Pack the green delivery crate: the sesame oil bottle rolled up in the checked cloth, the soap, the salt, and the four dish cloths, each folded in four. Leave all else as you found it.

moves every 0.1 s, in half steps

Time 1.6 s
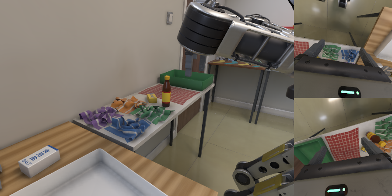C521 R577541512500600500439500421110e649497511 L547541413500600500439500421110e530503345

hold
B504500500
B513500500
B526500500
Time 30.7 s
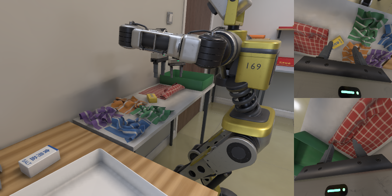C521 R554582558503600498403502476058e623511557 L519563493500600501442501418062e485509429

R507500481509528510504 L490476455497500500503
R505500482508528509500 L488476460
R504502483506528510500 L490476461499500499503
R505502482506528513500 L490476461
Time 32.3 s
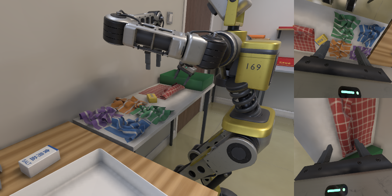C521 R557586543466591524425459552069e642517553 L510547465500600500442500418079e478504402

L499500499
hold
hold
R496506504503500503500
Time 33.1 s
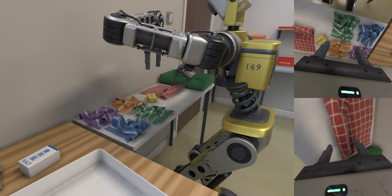C521 R554592545460587528429451550069e640519554 L510547465500600500442500418079e478504402

R482530513
R485528510501500501500
R487528509
R490526509e478500506
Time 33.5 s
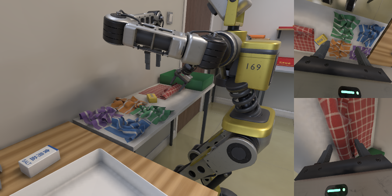C521 R551598548459587529429450550069e636521555 L510547465500600500442500418079e478504402

R488524508
R490516506
R496512504
R497506503
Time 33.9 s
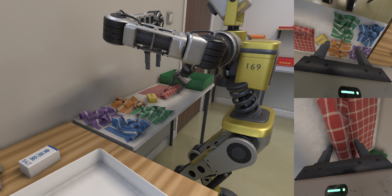C521 R549601549459587529429450550069e632521556 L510547465500600500442500418079e478504402

hold
hold
R500502500500500500495
R501504499
R503504497500500500495
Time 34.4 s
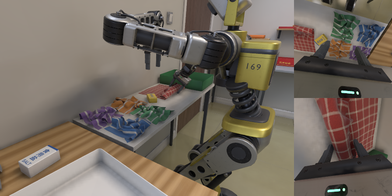C521 R550602549459587529429450550064e632521556 L510547465500600500442500418079e478504402

R504502496
R503502497500502500495
hold
R500500500
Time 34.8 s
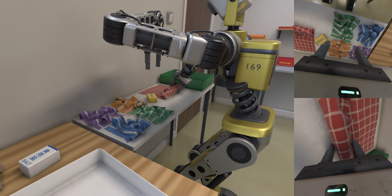C521 R550602548460587529429450550054e632521556 L510547465500600500442500418079e478504402

R500500500500500500495
hold
R500500500500500500495
hold
R500500500500500500495
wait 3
R503500500496500496500
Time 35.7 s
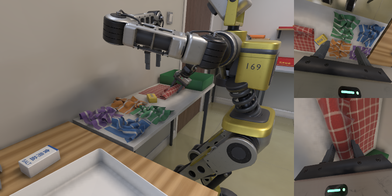C521 R550602548460587529429450550049e632521556 L510547465500600500442500418079e478504402

R506498498491500490500
R507498493487498482500
R509498492484498476500
R510498491483500475500
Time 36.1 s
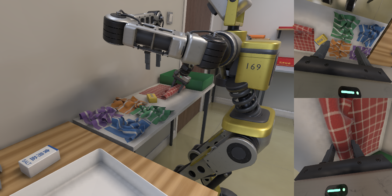C521 R552602547471593521424464554049e630519556 L510547465500600500442500418079e478504402

R510496491483500475500
R510496491482500476500
R510496491482500476500
R512498489482500473500
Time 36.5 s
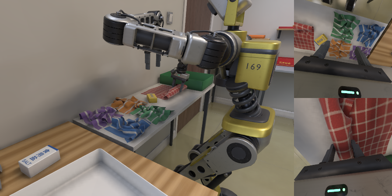C521 R554602545489599507419487557049e624517557 L510547465500600500442500418079e478504402

R510496491482500473500e460488501
R510496491483500475500 Le500494497
R512496492483500475500
R513498491483500475500
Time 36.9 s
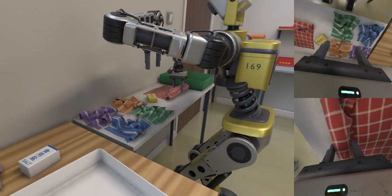C521 R557601543508599494419510557049e616515557 L510547465500600500442500418079e478503401

R512500489483500475500
R512498489483500475500
R512498489482500473500
R510500491482500473500
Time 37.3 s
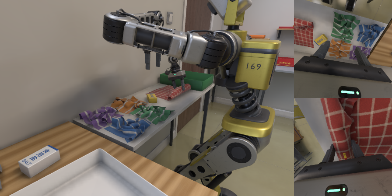C521 R559601541527594481423533554049e608516557 L510547465500600500442500418079e478503401

R510500491482500473500
R510500491483500475500
R510498491482500476500
R509498492486500481500
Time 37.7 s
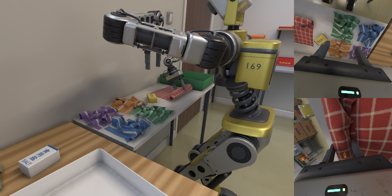C521 R561601539544584468431554548049e600520555 L510547465500600500442500418079e478503401

R506500495490500485500
R503500497
R501500499
hold
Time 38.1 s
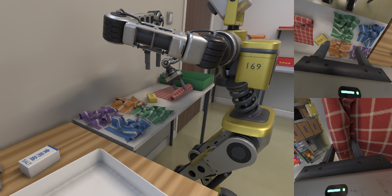C521 R562601538549579465435561546049e598522555 L509547465500600500442500418079e478503401

hold
R501498499499500499500
R504500499499500496510
R506500498499500496503
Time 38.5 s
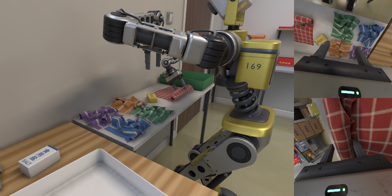C521 R563600538550579464436562545054e598522555 L510547465500600500442500418079e478503401

R504504499500500500511
R503500497501500501500
R503498497504500504517
R503508500509500513500
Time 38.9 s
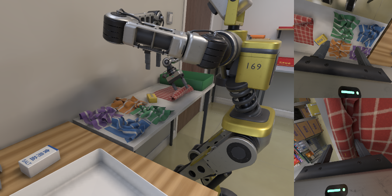C521 R563600537549580466435560547069e599521555 L510547465500600500442500418079e478503401

R500508503516500524500
R498506504520500528500
R497502503520500528500
R496498501521500527500
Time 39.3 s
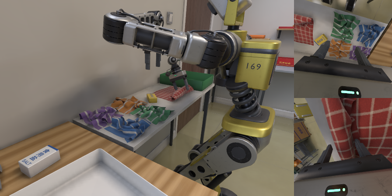C521 R563601538531592478425538553070e609518557 L510547465500600500442500418079e478503401

R496498501520500525503
R497500503517500525500
R497502503516500524500
R497502503516500524500e534490499
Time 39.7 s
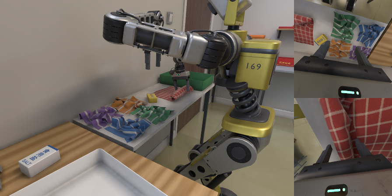C521 R562601538514599491420517557073e617516557 L510547465500600500442500418079e478503401

R497500503517500525500
R497500503517500525500
R497500503516500524500
R497500503517500522500
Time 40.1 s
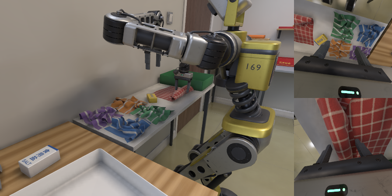C521 R562601539496600503418495558073e625515557 L510547465500600500442500418079e478503401

R497500503518500524500e540520497
R497502503517500525500
R497502503517500525497
R497500503517500525500
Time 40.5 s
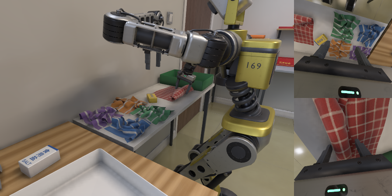C521 R561601539478596516421473555070e633519556 L510547465500600500442500418079e478503401

R497500503517500525497
R497502503518500524500
R499502501517500522500
R499500501514500522500
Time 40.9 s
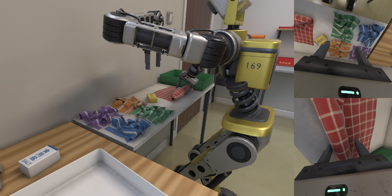C521 R560601540462588528428453551069e639522554 L510547465500600500442500418079e478503401

R499498501512500519495
R501500499
R503504497503500503495
R504506496
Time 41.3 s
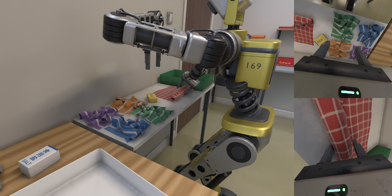C521 R561601540456584531432446549059e642523553 L510547465500600500442500418079e478503401

R504504496500500500495e506508498
Re506508498
R503502500500500500497
hold
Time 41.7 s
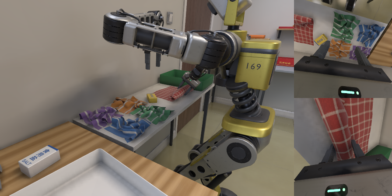C521 R561602539456584531432446549051e643525553 L510547465500600500442500418079e478503401

R500500500500500500495
hold
R499500501500500500495
hold
hold
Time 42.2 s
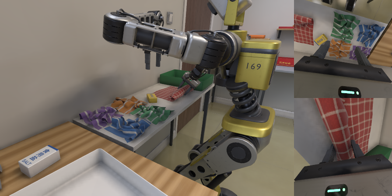C521 R561602539456584531432446549049e643525553 L510547465500600500442500418079e478503401

R497500500496500493500
R497500500491500487500
R496498501487500479500
R497498503484498476500
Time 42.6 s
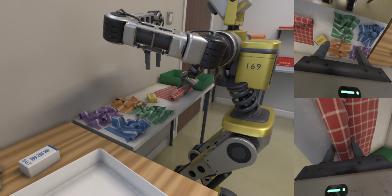C521 R561602539466591525426458552049e640523554 L510547465500600500442500418079e478503401

R496496501482498473500
R497496500482500473500
R497496500482500473500
R499498501480500475500
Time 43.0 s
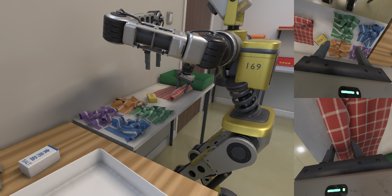C521 R560602540483598513420479556049e632521556 L510547465500600500442500418079e478503401

R499496501480500475500
R500498500482500473500
R497496500482500473500
R497496500482500473500
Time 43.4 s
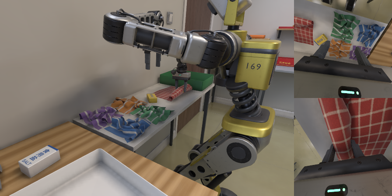C521 R560601540505600496418506557049e623519557 L510547465500600500442500418079e478503401

R499496501482500473500
R499498501482500473500e450498501
R499498501482500473500
R499498501482500473500
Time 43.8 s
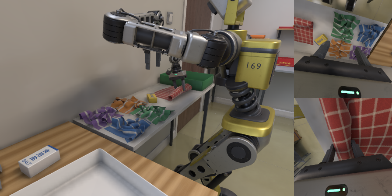C521 R560601540525595483422531554049e613519557 L510547465500600500442500418079e478503401

R499500501480500472500
R499500501480500472500
R499500501482500473500
R499498501483500475500
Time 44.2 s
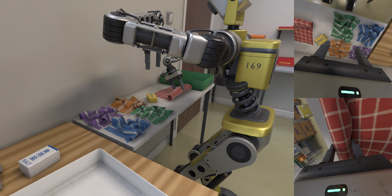C521 R559601540543585469431553548049e602523556 L510547465500600500442500418079e478503401

R499498501486500478500
R497498500490500485500
R500500500495500491500
hold
